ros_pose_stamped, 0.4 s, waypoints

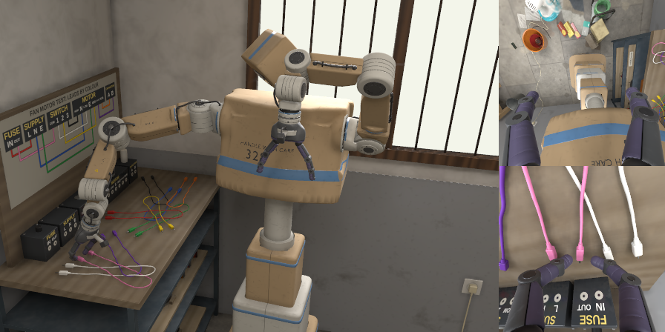R 274 -637 29, -9 -41 -91, 97 -22 0, 26, tips 0 -22 146, 0 21 146. L 275 69 452, 0 0 -100, 0 -100 0, 126, tips 0 75 146, 0 -74 147. Base. Camera 1493 312 981, -89 -25 -38, -29 96 3
right_pose: {position: {x: 0.2742, y: -0.6373, z: 0.0292}, orientation: {x: 0.764, y: 0.608, z: -0.167, w: 0.135}}
right_gripper: {position: 0.0259}
right_thumb: {thumb_x: 0.0000, thumb_y: -0.0216, thumb_z: 0.1456}
right_index: {index_x: 0.0000, index_y: 0.0208, index_z: 0.1462}
left_pose: {position: {x: 0.2754, y: 0.0689, z: 0.4522}, orientation: {x: -1.000, y: -0.001, z: 0.001, w: 0.001}}
left_gripper: {position: 0.1261}
left_thumb: {thumb_x: 0.0000, thumb_y: 0.0746, thumb_z: 0.1460}
left_index: {index_x: 0.0000, index_y: -0.0740, index_z: 0.1466}
base: {forward: 0.0000, left: 0.0000, turn_left: 0.000}

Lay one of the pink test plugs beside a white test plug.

right_pose: {position: {x: 0.2727, y: -0.6385, z: 0.0144}, orientation: {x: 0.764, y: 0.608, z: -0.167, w: 0.135}}
right_gripper: {position: 0.0261}
right_thumb: {thumb_x: 0.0000, thumb_y: -0.0219, thumb_z: 0.1456}
right_index: {index_x: 0.0000, index_y: 0.0206, index_z: 0.1461}
left_pose: {position: {x: 0.2754, y: 0.0689, z: 0.4523}, orientation: {x: -1.000, y: -0.001, z: 0.001, w: 0.000}}
